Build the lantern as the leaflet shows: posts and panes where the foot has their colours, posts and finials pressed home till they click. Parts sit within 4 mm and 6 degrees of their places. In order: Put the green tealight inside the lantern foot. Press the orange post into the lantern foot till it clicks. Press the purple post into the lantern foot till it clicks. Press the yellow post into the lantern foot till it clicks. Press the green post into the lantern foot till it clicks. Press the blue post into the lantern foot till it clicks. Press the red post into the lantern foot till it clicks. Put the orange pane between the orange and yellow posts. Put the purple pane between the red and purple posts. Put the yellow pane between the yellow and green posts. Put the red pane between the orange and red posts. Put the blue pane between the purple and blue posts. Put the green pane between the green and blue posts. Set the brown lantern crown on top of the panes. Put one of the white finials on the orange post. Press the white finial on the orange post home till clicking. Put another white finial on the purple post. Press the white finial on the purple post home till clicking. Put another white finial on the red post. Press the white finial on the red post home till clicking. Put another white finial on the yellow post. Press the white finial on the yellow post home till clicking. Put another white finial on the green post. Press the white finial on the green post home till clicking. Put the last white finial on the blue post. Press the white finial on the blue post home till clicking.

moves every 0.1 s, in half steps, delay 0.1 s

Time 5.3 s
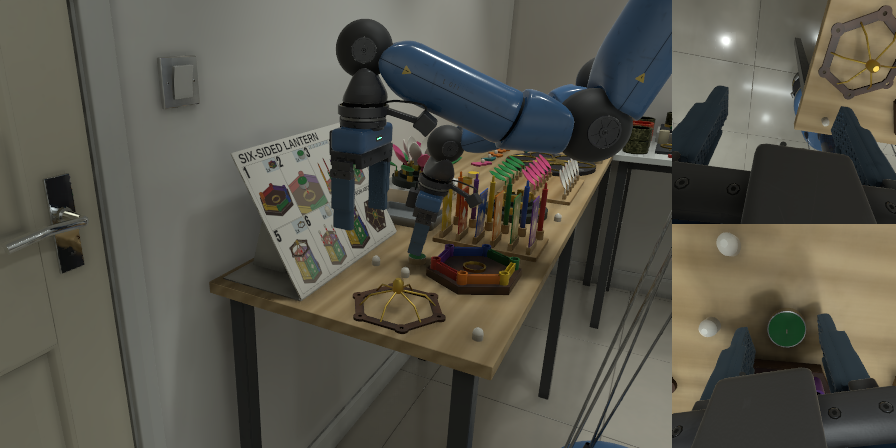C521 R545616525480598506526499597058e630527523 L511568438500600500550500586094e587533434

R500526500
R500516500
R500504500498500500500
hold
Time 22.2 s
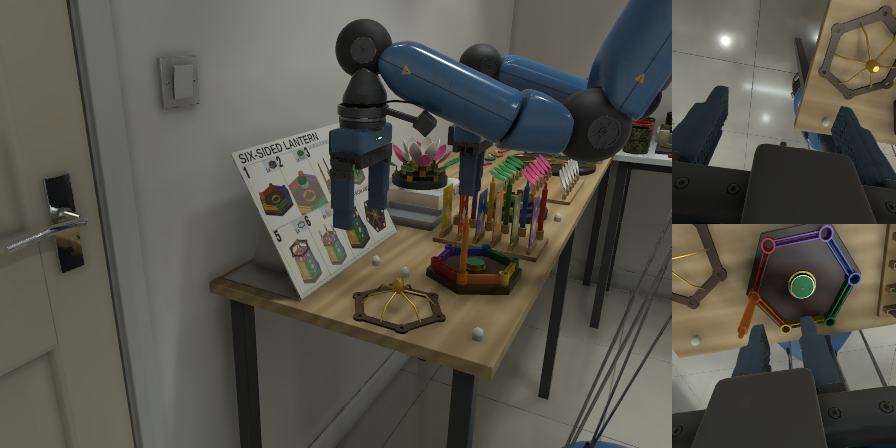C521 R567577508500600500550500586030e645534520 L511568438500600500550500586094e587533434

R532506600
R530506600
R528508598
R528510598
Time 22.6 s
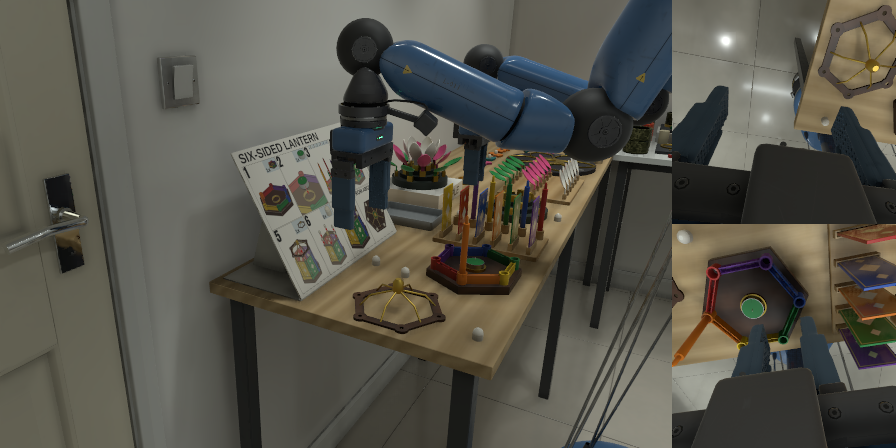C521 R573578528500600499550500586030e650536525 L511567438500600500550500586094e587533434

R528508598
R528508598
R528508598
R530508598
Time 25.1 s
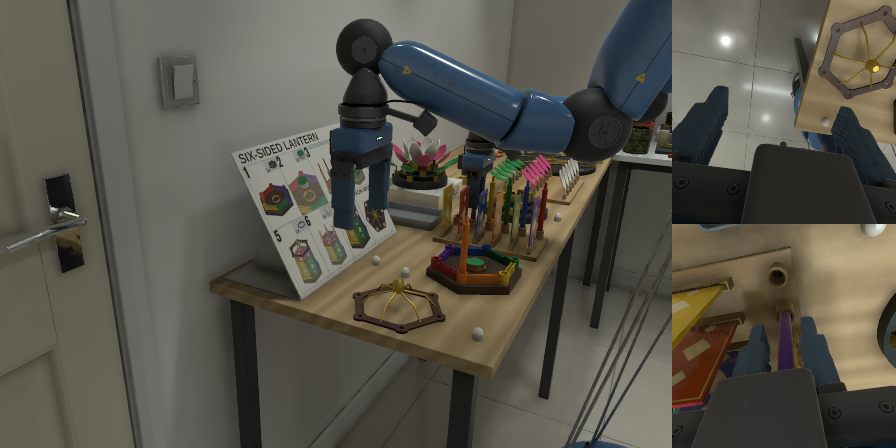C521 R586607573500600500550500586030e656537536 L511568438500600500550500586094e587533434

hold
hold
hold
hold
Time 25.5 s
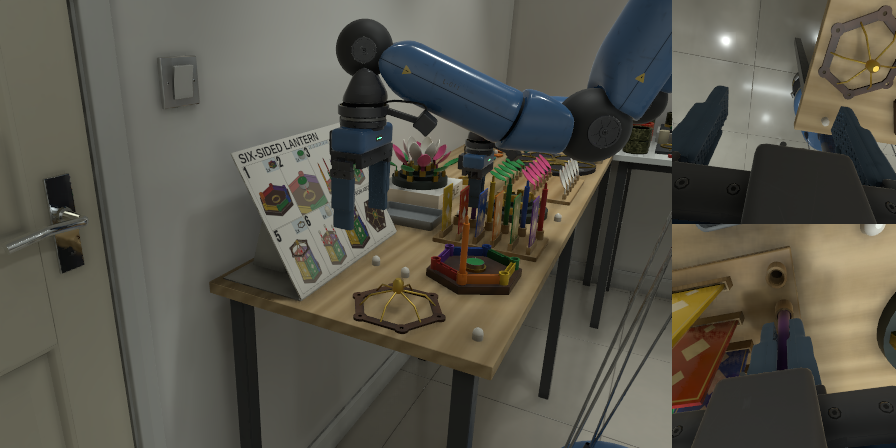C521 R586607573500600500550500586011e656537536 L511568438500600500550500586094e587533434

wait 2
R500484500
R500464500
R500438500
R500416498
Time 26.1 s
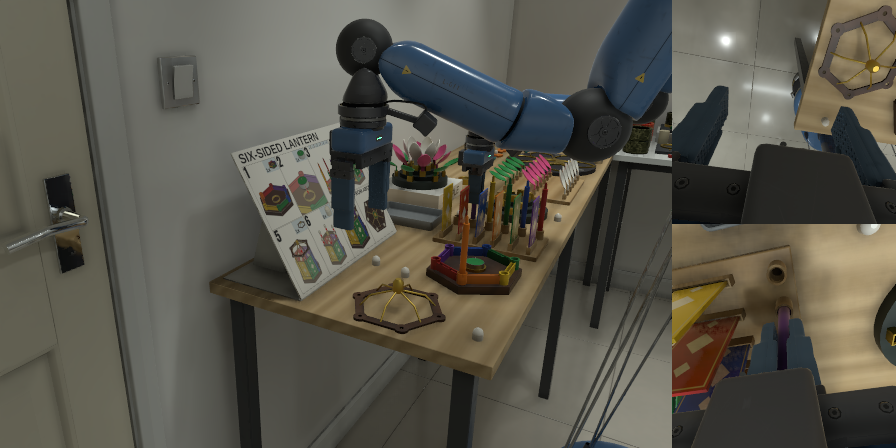C521 R586603573500600500550500586011e657537536 L511568438500600500550500586094e587533434

R499408494
R496410489
R489420478
R483432465500500500500
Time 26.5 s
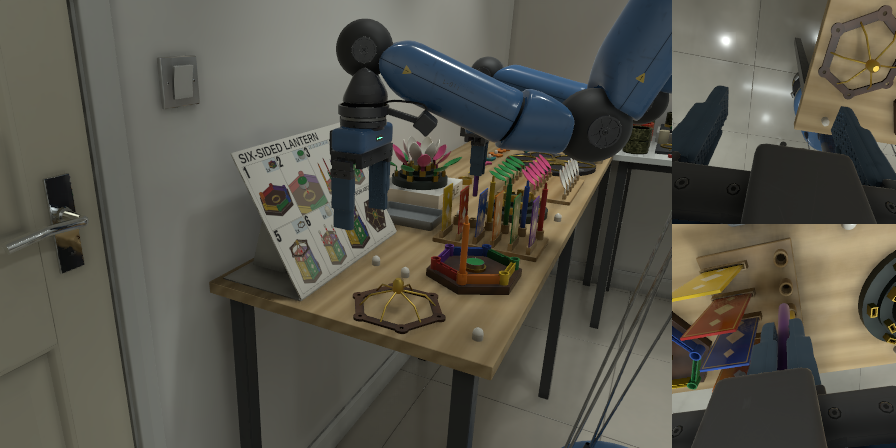C521 R585582571499600500550500586011e655537536 L511568438500600500550500586094e587533434

R476450452
R472466440500500502500
R467482427
R461494418
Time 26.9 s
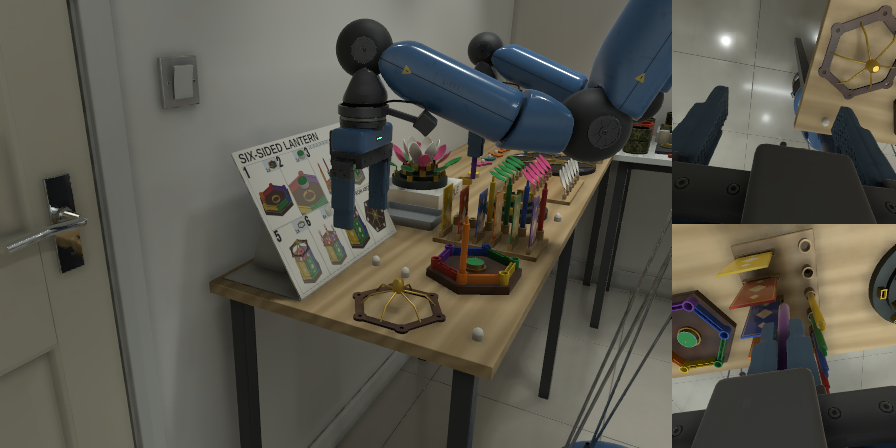C521 R581572562499600501550500586011e653537534 L511568438500600500550500586094e587533434

R456506413500500498500
R456518413
R459530417
R460540422498500500500
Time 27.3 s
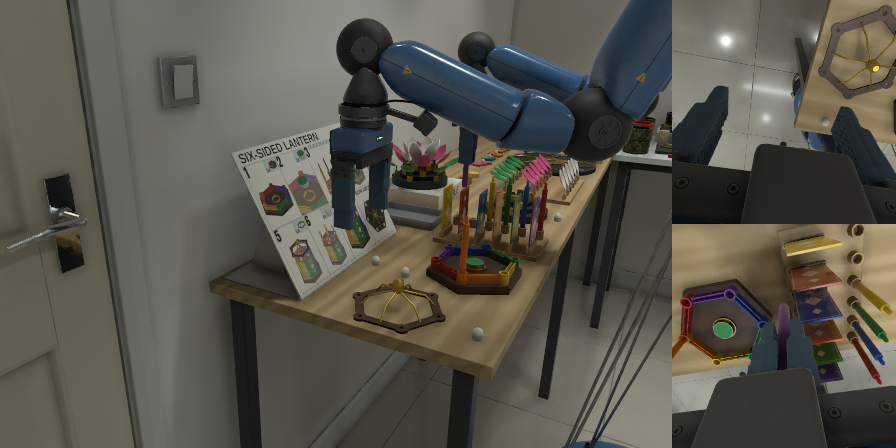C521 R572574543500600501550499586011e648535530 L511568438500600500550500586094e587533434

R466550433
R475560446
R482570463
R489572476
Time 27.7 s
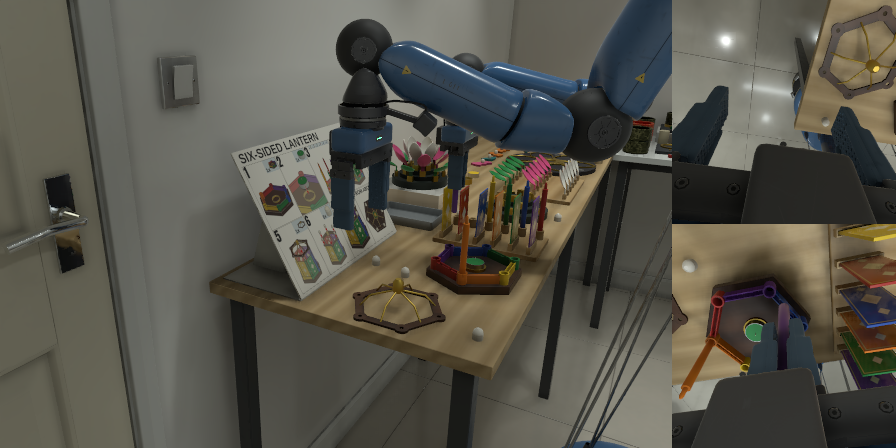C521 R564584528500600501550499586011e643534525 L511568438500600500550500586094e587533434

R494558489
R497540496
R500520500
hold
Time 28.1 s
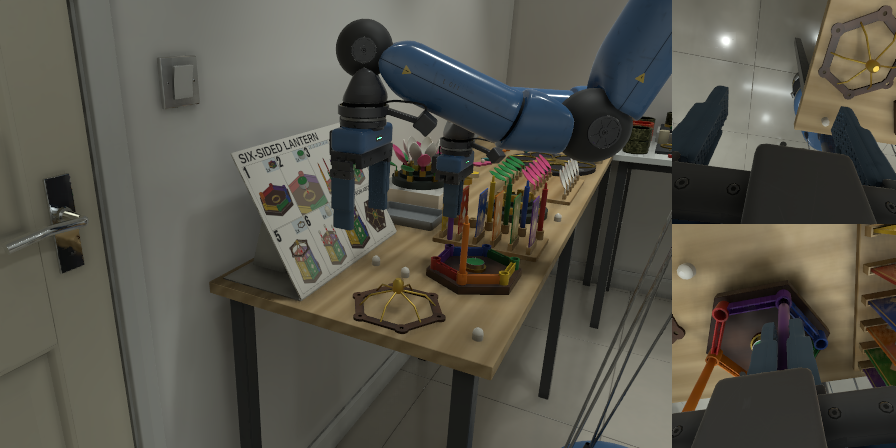C521 R562597525500600501550499586011e642533524 L511568438500600500550500586094e587533434

hold
hold
R500510500
R502520500
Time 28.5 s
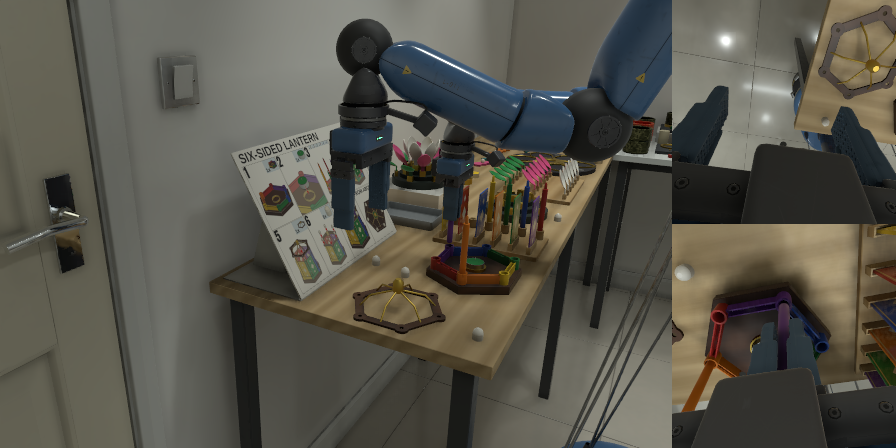C521 R562598525500600501550500586011e642533525 L511568438500600500550500586094e587533434

R502526500
R500528500
R500528500
R500528500
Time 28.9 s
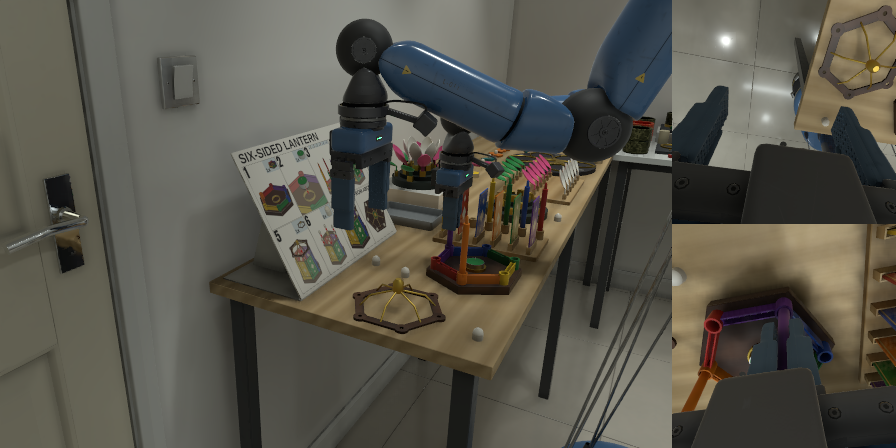C521 R562604525500600501550500586011e642533524 L511568438500600500550500586094e587533434

R500526500
R502534502
R502536502
hold
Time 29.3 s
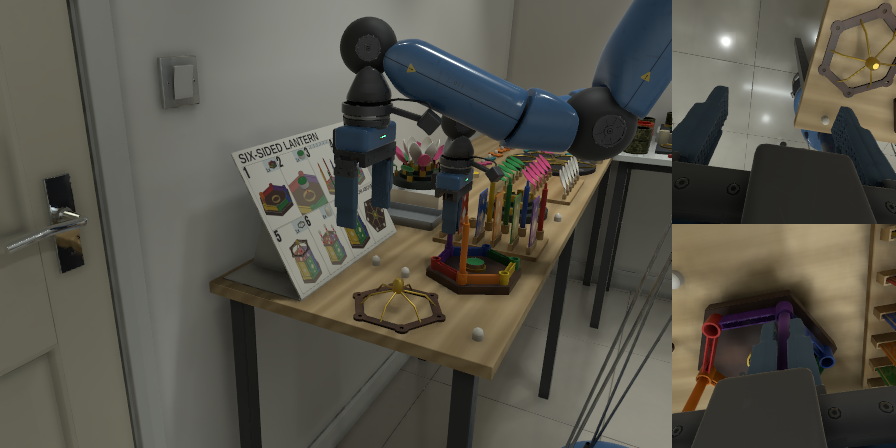C521 R562606525499600501550500586012e640532525 L512567438500600500550500586094e587533434

hold
hold
R504532499498500498519
hold
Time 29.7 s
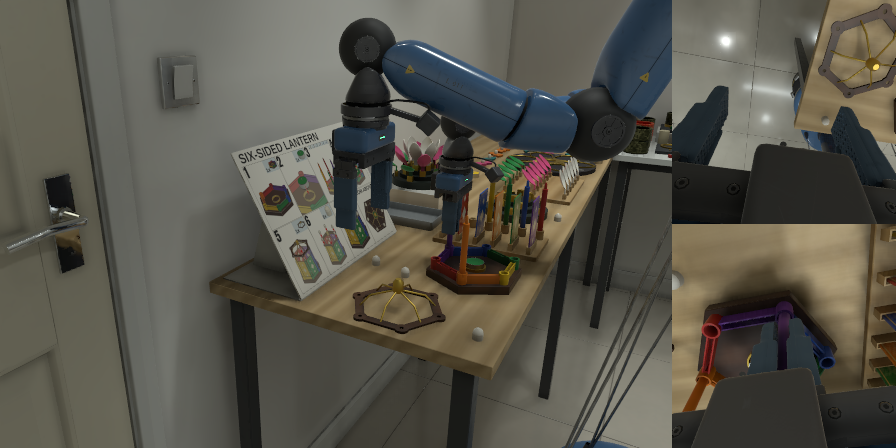C521 R562606525499600501550500586011e640532525 L512567438500600500550500586094e587533434

hold
hold
hold
hold
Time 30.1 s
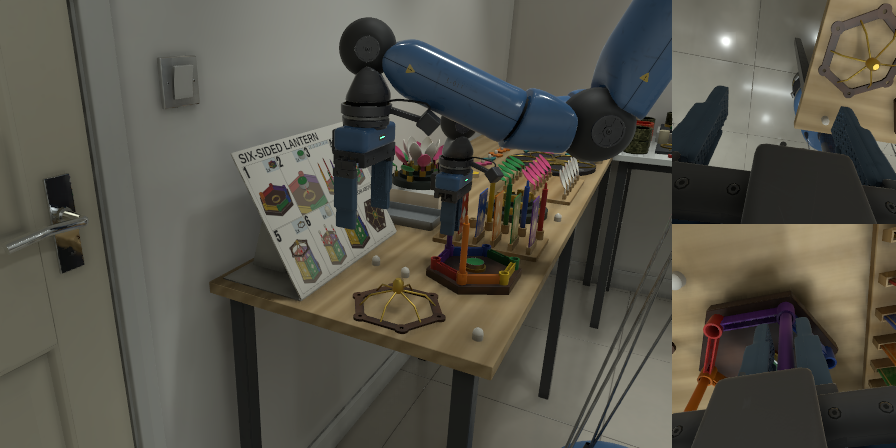C521 R562606525499600500550500586029e640532525 L512567438500600500550500586094e587533434

R507530503
R507516503
R506496501
R502456500
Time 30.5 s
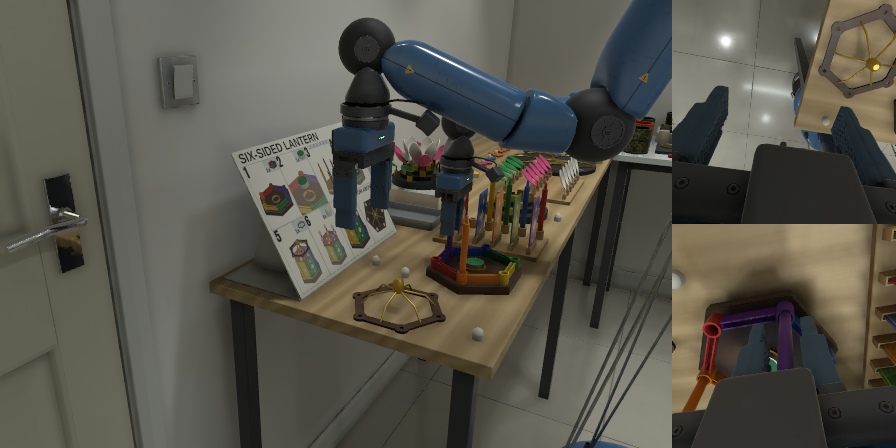C521 R563605525499600500550500586030e642533525 L512568438500600500550500586094e587533434

R498416500
R504400501
R509402506
R518420521
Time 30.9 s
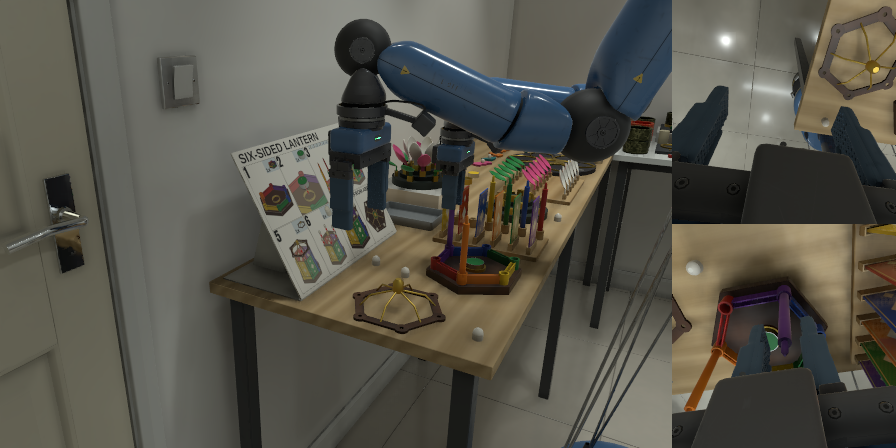C521 R563586525499600500550500586030e643534525 L511567438500600500550500586094e587533434

R528442537
R542466559
R554484573
R561498581
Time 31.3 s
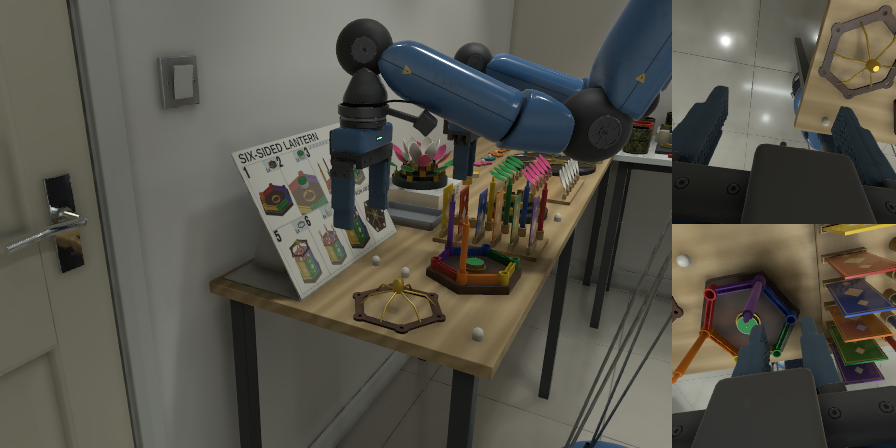C521 R570577535500600500550500586030e647535527 L511568438500600500550500586094e587533434

R564504585
R566506585
R564508585
R561512581
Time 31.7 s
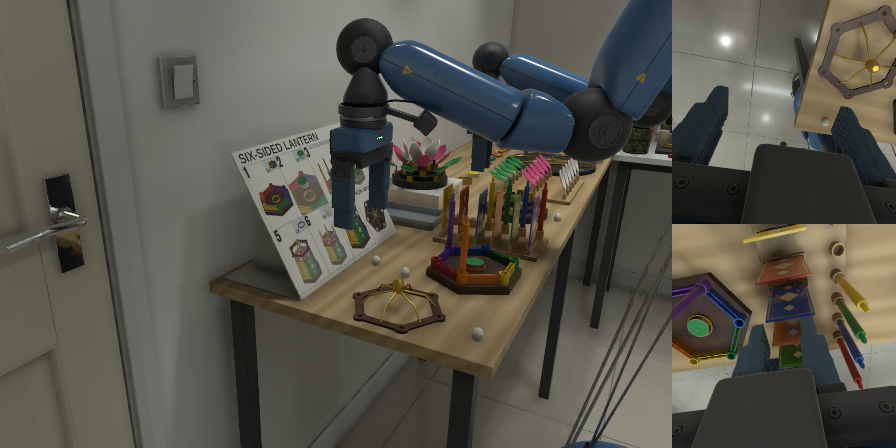C521 R584578553500600499550501586030e657538530 L511568438500600500550500586094e587533434

R556516574
R539518553
R522518530
R509510513
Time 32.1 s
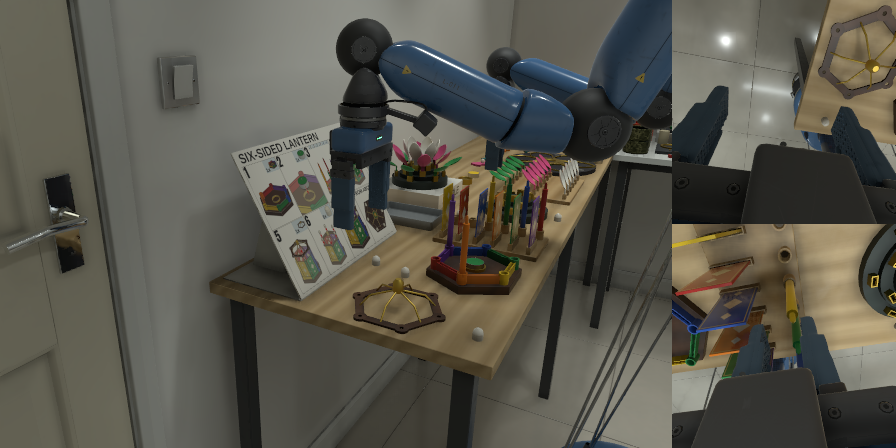C521 R594582568500600499550501586030e664539532 L511568438500600500550500586094e587533434

hold
R500500500
hold
R500502500
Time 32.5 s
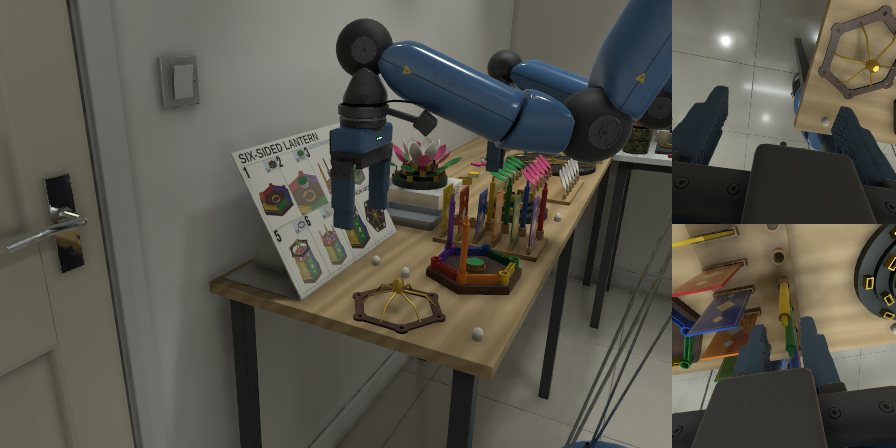C521 R595582568500600500550500586030e664539532 L511568438500600500550500586094e587533434

R500514500
R500530500502498500500
R500554500
R500572500500500500500
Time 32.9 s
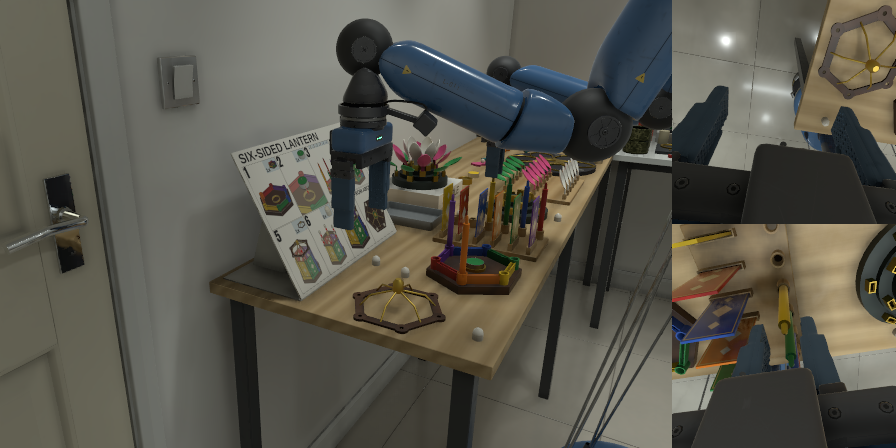C521 R595587568500600501550499587030e665539531 L511568438500600500550500586094e587533434

R502580500
R500574500
R500554500
R500532500
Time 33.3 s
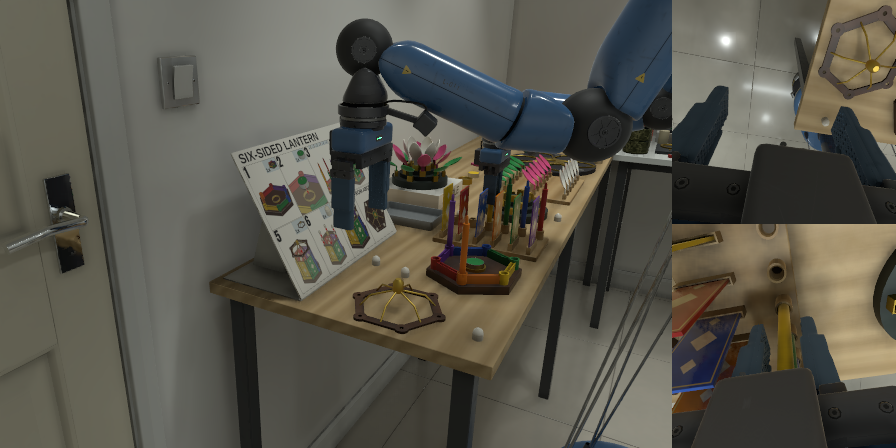C521 R595604568501600500550500587030e665539531 L511568438500600500550500586094e587533434

R500514500
R502504500
hold
R500500500500500500470
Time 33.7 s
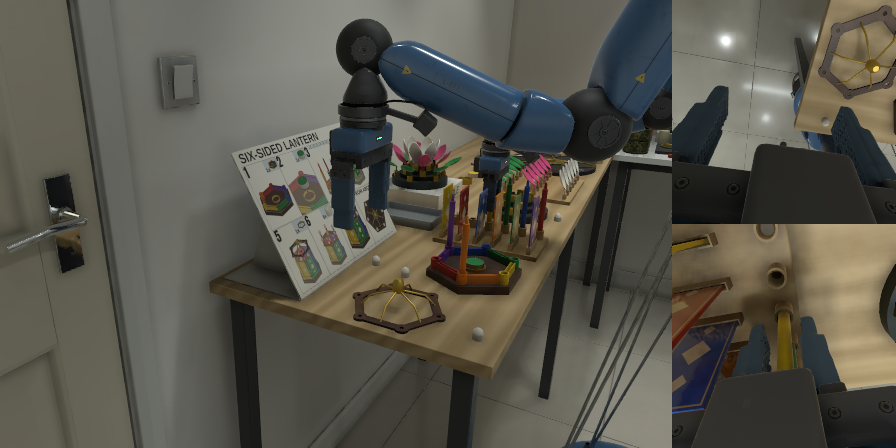C521 R595607568500600500550500587030e665539531 L511568438500600500550500586094e587533434

hold
hold
hold
hold
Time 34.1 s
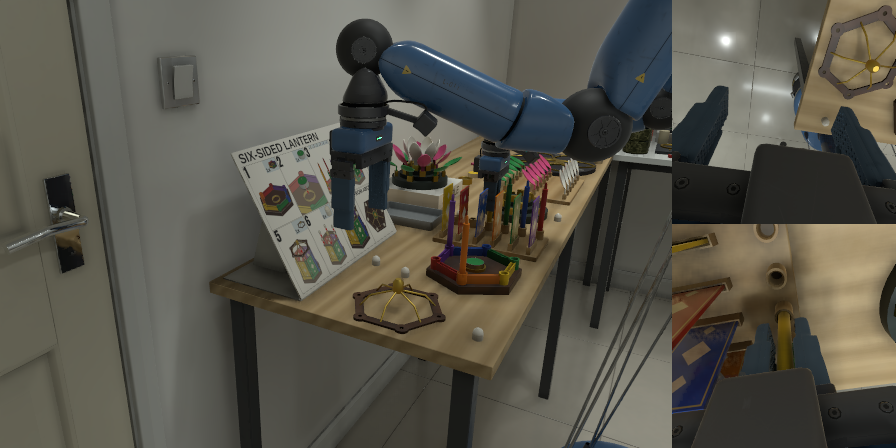C521 R595607568500600500550500587012e665539531 L511568438500600500550500586094e587533434

hold
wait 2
R500482500
R500462500
R502434500
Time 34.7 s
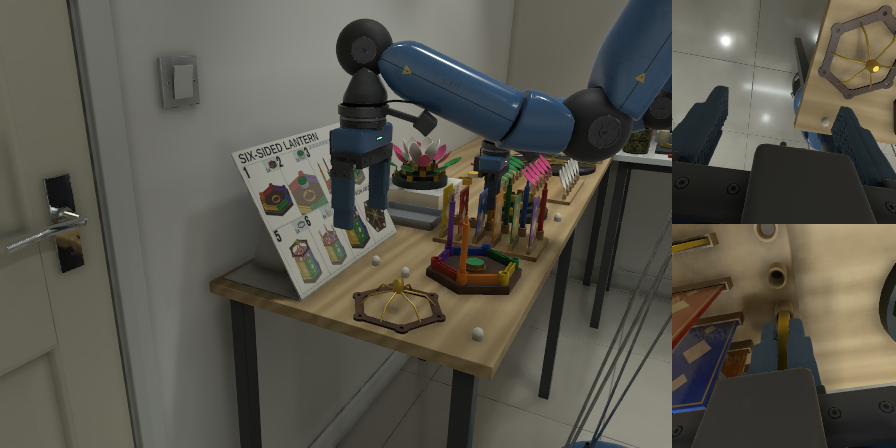C521 R595605568500600500550500587011e665539531 L511568438500600500550500586094e587533434

R502410498
R501400496500500502500
R500402490503500504500
R499414474503500505500
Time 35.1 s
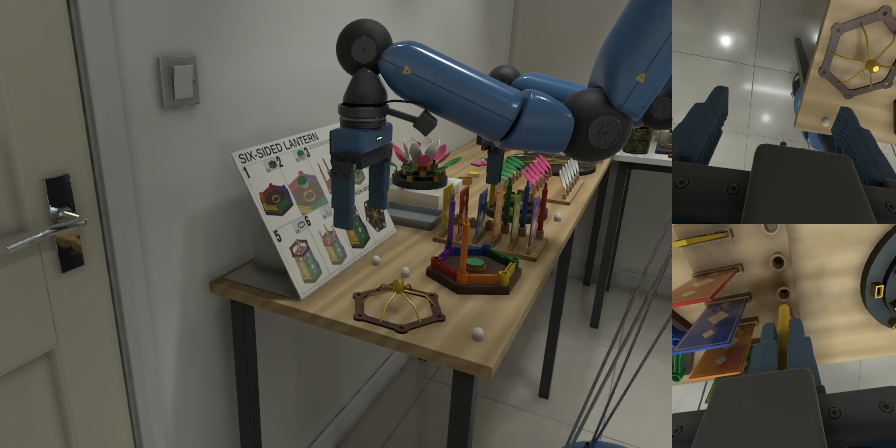C521 R595585567499600501550500587011e666540531 L511568438500600500550500586094e587533434

R497430456504500507500
R493450436501500506500
R490472420499500504500
R486492409
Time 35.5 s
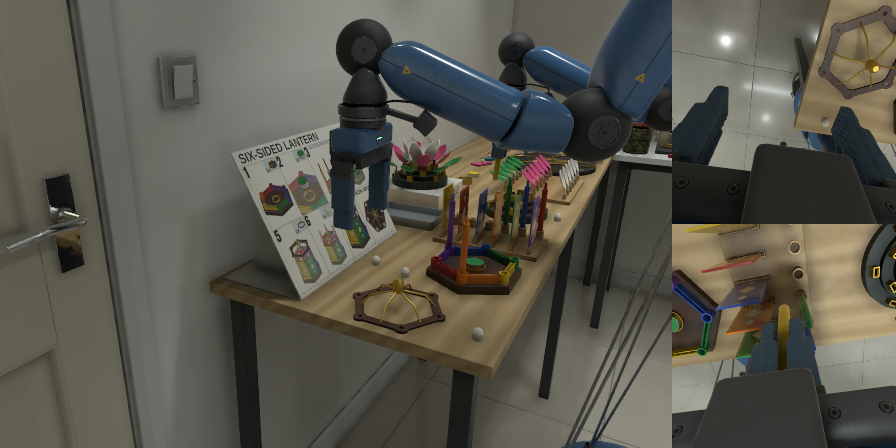C521 R594572559494600503550500587011e667540529 L511568438500600500550500586094e587533434

R484508401496500501500
R484520399495500497500
R481526398495500495500
R479528398496500493500
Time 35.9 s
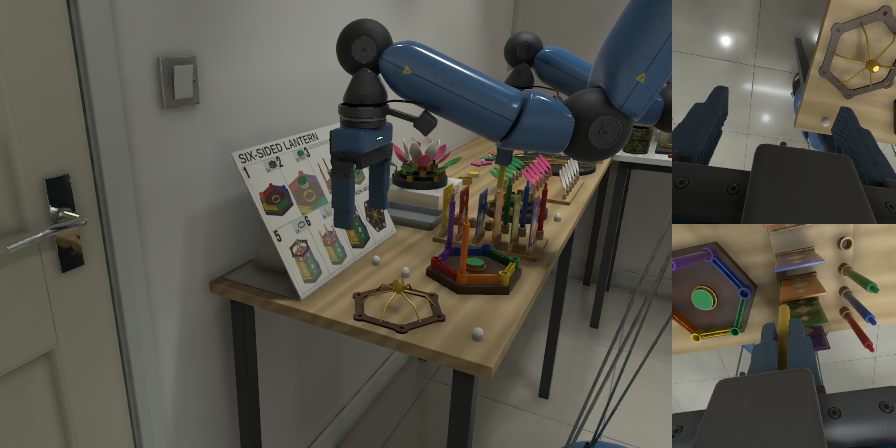C521 R591573538494600502550501587011e669540526 L511568438500600500550500586094e587533434

R479528398498500492500
R479530398499500494500
R481534398
R484538399498500498500
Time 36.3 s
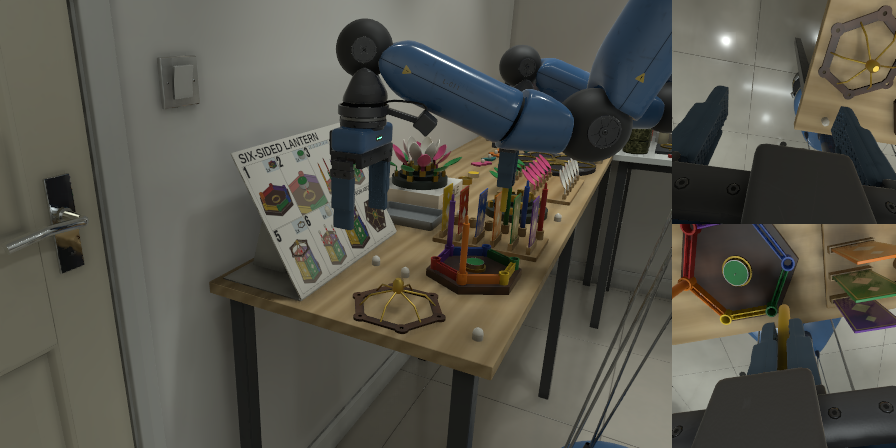C521 R586579516500600501550499587011e664539523 L511568438500600500550500586094e587533434

R485546405
R486556419
R489562437
R494554462
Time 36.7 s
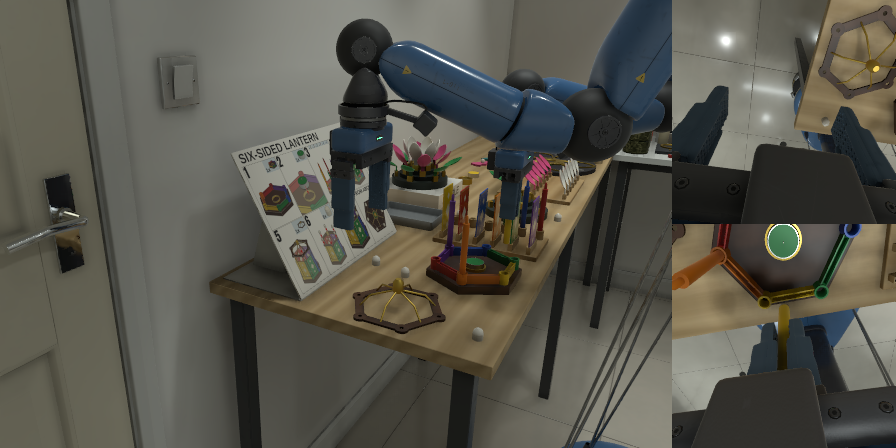C521 R583589495501600501550499587011e659538519 L511568438500600500550500586094e587533434

R497542484
R499522496
hold
R500500500
